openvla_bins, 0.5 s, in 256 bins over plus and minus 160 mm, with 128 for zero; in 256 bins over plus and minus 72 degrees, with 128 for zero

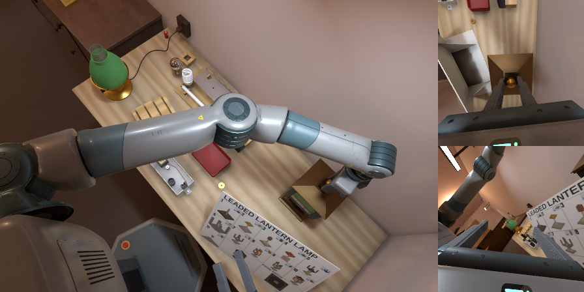R 28 324 771, -34 -90 27, 44 11 89, 128. L 349 120 861, -3 35 94, 67 -69 28, 35. Base. Camera 1927, 3 -35 -94

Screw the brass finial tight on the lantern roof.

128 128 128 128 128 128 255 129 128 128 128 127 126 42 128 128 128
